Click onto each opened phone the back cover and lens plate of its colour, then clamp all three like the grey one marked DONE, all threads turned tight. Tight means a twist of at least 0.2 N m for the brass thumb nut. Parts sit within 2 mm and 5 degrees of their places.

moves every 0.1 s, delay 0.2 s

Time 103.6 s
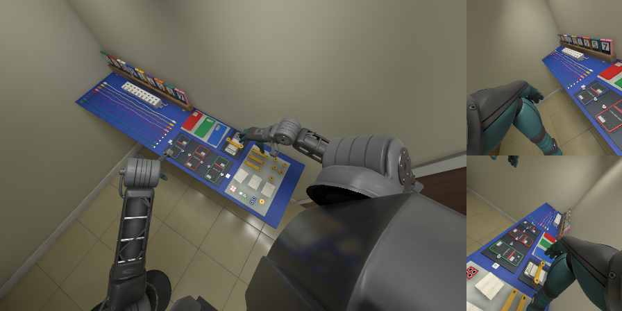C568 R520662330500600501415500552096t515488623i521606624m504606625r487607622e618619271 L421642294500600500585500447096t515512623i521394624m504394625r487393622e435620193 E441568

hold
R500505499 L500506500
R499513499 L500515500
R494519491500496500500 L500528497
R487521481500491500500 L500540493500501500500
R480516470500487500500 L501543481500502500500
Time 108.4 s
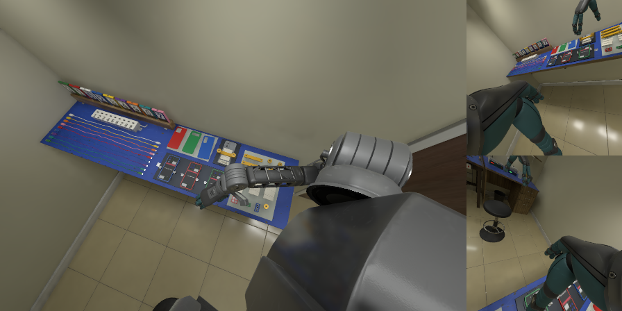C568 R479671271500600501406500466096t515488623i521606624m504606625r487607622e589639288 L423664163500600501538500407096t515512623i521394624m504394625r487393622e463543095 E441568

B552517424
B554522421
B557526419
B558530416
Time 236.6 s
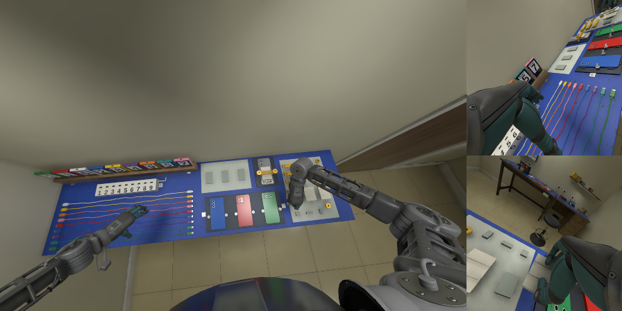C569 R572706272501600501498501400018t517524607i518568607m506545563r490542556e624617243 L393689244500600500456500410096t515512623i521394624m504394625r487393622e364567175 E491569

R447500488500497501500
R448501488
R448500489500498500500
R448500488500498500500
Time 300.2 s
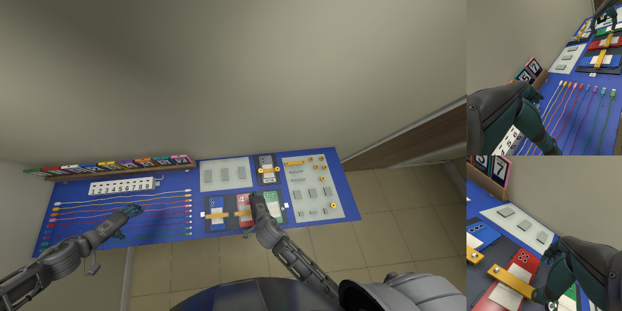C569 R527699264500600500490500600058t515510624i524583626m506584626r490541566e592633175 L394677244501600500456500410096t515512623i521394624m504394625r487393622e365556175 E491569

R540498537t500508500i500494500m500494500
R540498537t500502500i500497500m500495500
R540497537t500503500i500499500
R539497537t500503499i500497499m500496499
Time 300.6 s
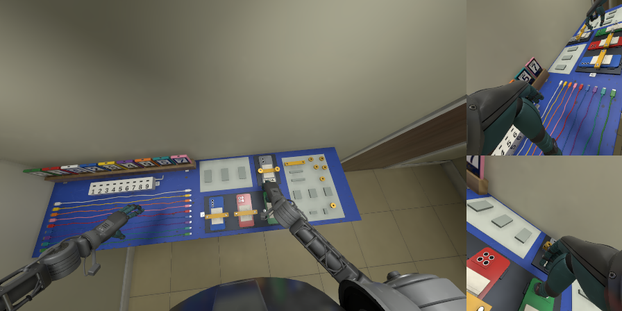C569 R543698279499600500489500599035t515522625i524571626m506572626r490541566e604632186 L394678244501600500456500410096t515512623i521394624m504394625r487393622e365556175 E491569

R539498537t500502500i500499500m500500499e525491529
R539498537m500501500
R540498537
R540498537
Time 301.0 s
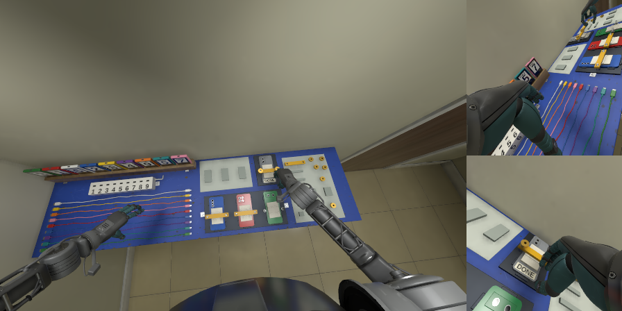C569 R560697295499600500489500599030t515524624i524569625m506569625r490541566e615629197 L394678244500600500456500410096t515512623i521394624m504394625r487393622e365556175 E491569

R540498537
R539498536
R536500534
R531510529500499500500
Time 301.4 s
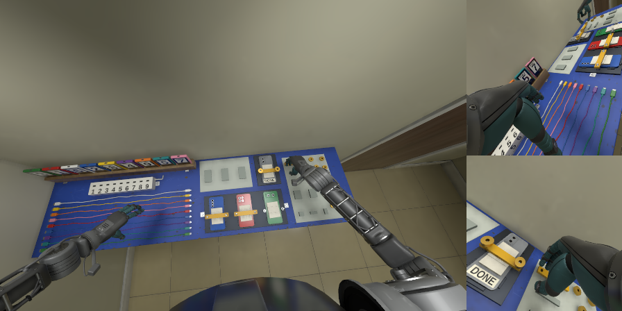C569 R577696310499600500489500599031t515524624i524569626m506570625r490541566e623624209 L394677244501600500456500410096t515512623i521394624m504394625r487393622e365556175 E491569

R524520522
R514524513
R505519506
R501511502
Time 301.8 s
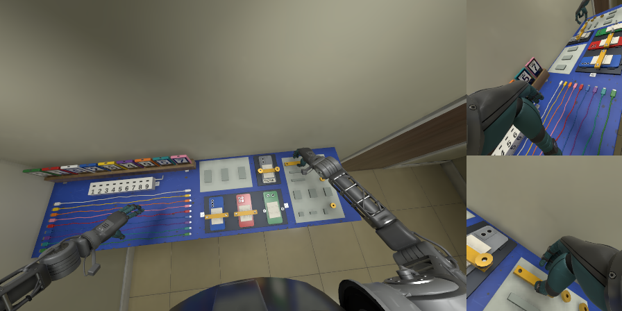C569 R589701322499600500488500599031t515524624i524569626m506570625r490541566e626621218 L394678244500600500456500410096t515512623i521394624m504394625r487393622e365556175 E491569

hold
hold
hold
R500504499
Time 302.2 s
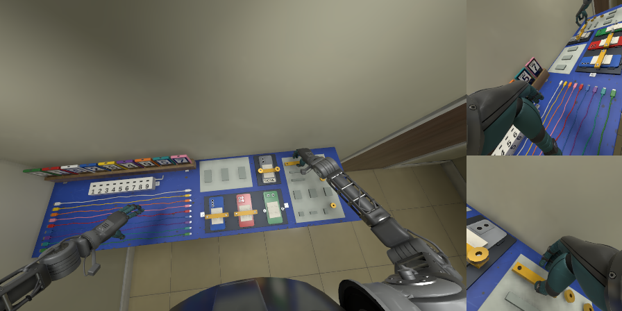C569 R590705323499600500488500599031t515524624i524569626m506570625r490541566e624623220 L394678244500600500456500410096t515512623i521394624m504394625r487393622e365556175 E491569

R500509499501501499500
R499513499
R499514499
R500511500
R501508501
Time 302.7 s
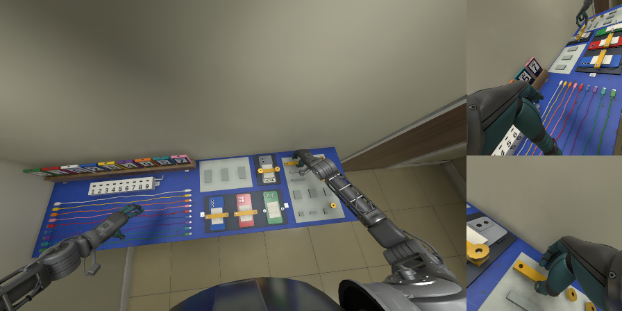C569 R589708322500600501489499599031t515524624i524569626m506570625r490541566e622625219 L394678244500600500456500410096t515512623i521394624m504394625r487393622e365556175 E491569

hold
R500502500
hold
Rt500505500i500495500m500495500
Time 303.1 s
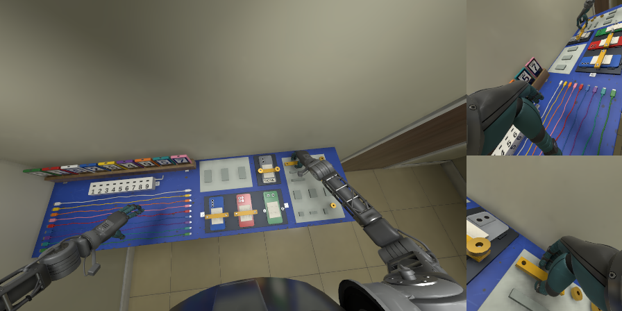C569 R590712322500600501489499599031t515524624i524569626m506570625r490541566e621627220 L394678244500600500456500410096t515512623i521394624m504394625r487393622e365556175 E491569

hold
Rt500505500i500494500m500495500
Rt500505500i500494500m500495500
Rt500505500i500494500m500495500
Rt500502500i500494500m500495500
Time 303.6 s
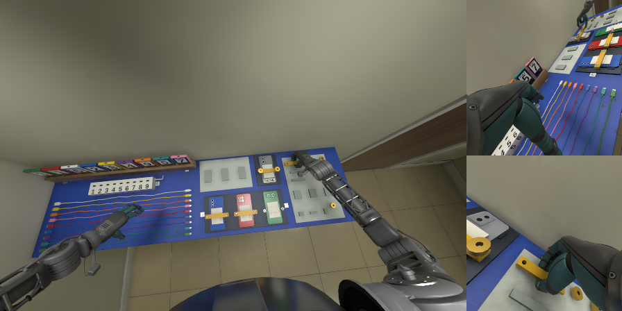C569 R590712322500600501489499599022t515528625i524564626m506565625r490541566e621627220 L394678244500600500456500410096t515512623i521394624m504394625r487393622e365556175 E491569

Ri500498499m500499499
Rt500507498i499497499m500498499
Rt501512497i499496498m500497498r500500497
Rt501514496i499494498m500495498
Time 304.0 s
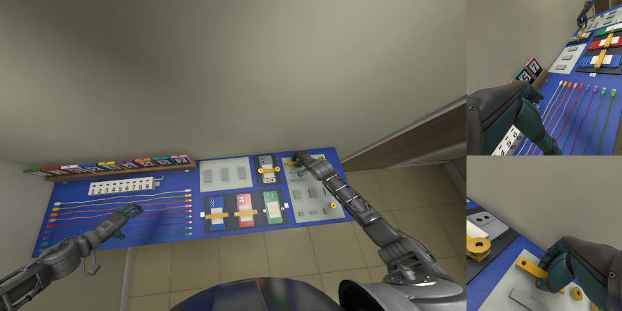C569 R590712322500600501489499599018t515529625i524560626m506562626r490541566e621627220 L394678244500600500456500410096t515512623i521394624m504394625r487393622e365556175 E491569

Ri499493498
Rm500494498r500500497
hold
Rr500500497
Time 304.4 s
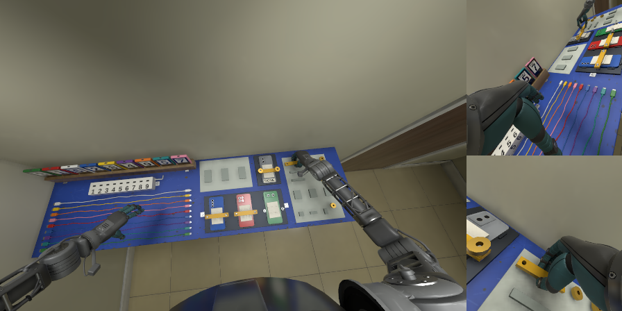C569 R590712322500600501489499599016t515531624i524561626m506562625r490541563e621627220 L394677244500600500456500410096t515512623i521394624m504394625r487393622e365556175 E491569

hold
R500497500t502512497i498493498r500501497
R500491499
R499483499
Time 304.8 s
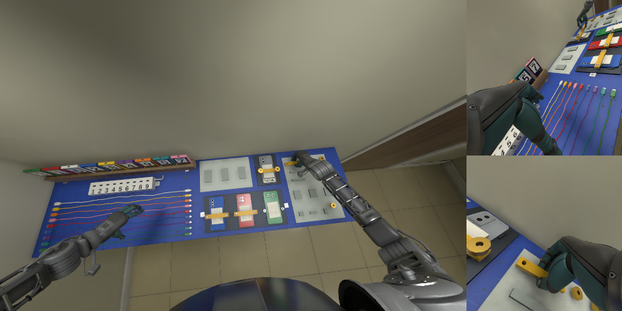C569 R590712322500600501489499599016t515531624i524561626m507562625r490541560e621627220 L394678244500600500456500410096t515512623i521394624m504394625r487393622e365556175 E491569

R499475498r500501498
R496469493
R491467484
R484473473
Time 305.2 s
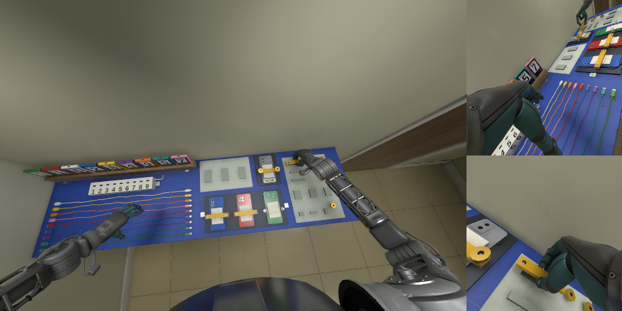C569 R589704322500600501489499599016t515531625i524561626m507561625r490542557e623624219 L394677244500600500456500410096t515512623i521394624m504394625r487393622e365556175 E491569

R478486463e505493474
R474496456e499498468
R472500453
R472501452
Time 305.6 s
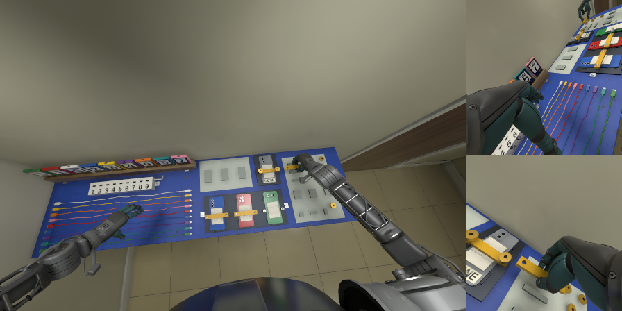C569 R582695309500600501489499599016t515531625i524561626m507561625r490542556e627620210 L394678244501600500456500410096t515512623i521394624m504394625r487393622e365556175 E491569

R472501452
R472500452
R472500452
R472500452
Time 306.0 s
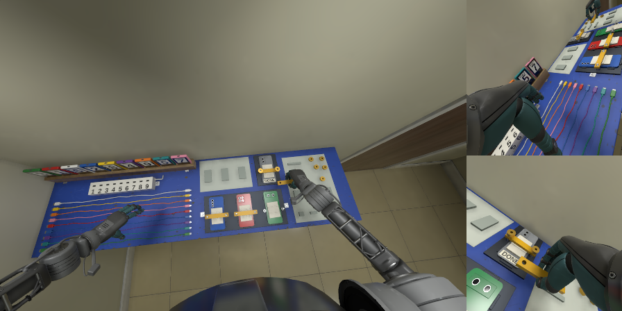C569 R570695289500600501489499599016t515531625i524561626m507561625r490542556e623621194 L394677244500600500456500410096t515512623i521394624m504394625r487393622e365556175 E491569

R472500453
R474504457e480493466
R477512462
R483518472
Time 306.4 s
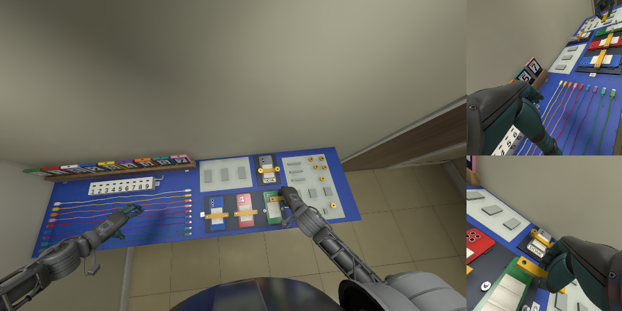C569 R558695269500600501489499599016t515531625i524561626m507561625r490542556e614619177 L394677244500600500456500410096t515512623i521394624m504394625r487393622e365556175 E491569

R490519483
R496514494
hold
R500502500
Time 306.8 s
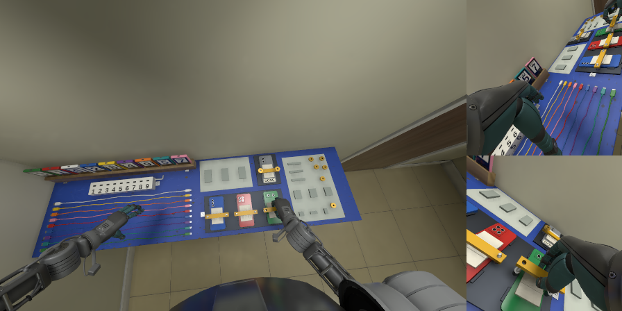C569 R552702259501600501489499599016t515531625i524561626m507561625r490542556e606618167 L394678244500600500456500410096t515512623i521394624m504394625r487393622e365556175 E491569

hold
hold
R501499500499500501500
R501500500498501502500
R502500500498501502500
